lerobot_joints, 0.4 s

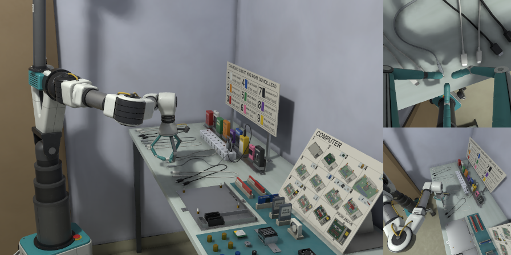R joints 97 85 -104 135 81 -81 -147, 411 -380 19, 1 0 -100, -95 -31 -1, 23, tips 0 -18 168, 15 9 167, -16 8 167. Torso joints 290. Base. Camera -619 -1906 796, 57 76 -31, 80 -60 1
{"j1.pos": 96.7, "j2.pos": 85.3, "j3.pos": -104.3, "j4.pos": 135.1, "j5.pos": 80.7, "j6.pos": -81.0, "j7.pos": -147.4, "grip.pos": 13, "thumb_x.pos": 0.0, "thumb_y.pos": -17.6, "thumb_z.pos": 167.8, "index_x.pos": 15.4, "index_y.pos": 8.9, "index_z.pos": 167.5, "middle_x.pos": -15.6, "middle_y.pos": 8.5, "middle_z.pos": 167.4, "t1.pos": 290.5, "forward.pos": 0.0, "left.pos": 0.0, "turn_left.pos": 0.0}

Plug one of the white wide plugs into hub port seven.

{"j1.pos": 96.4, "j2.pos": 85.9, "j3.pos": -102.7, "j4.pos": 133.5, "j5.pos": 81.9, "j6.pos": -81.8, "j7.pos": -131.2, "grip.pos": 13, "thumb_x.pos": 0.0, "thumb_y.pos": -17.6, "thumb_z.pos": 167.9, "index_x.pos": 15.3, "index_y.pos": 8.8, "index_z.pos": 167.5, "middle_x.pos": -15.2, "middle_y.pos": 8.4, "middle_z.pos": 167.4, "t1.pos": 290.5, "forward.pos": 0.0, "left.pos": 0.0, "turn_left.pos": 0.0}
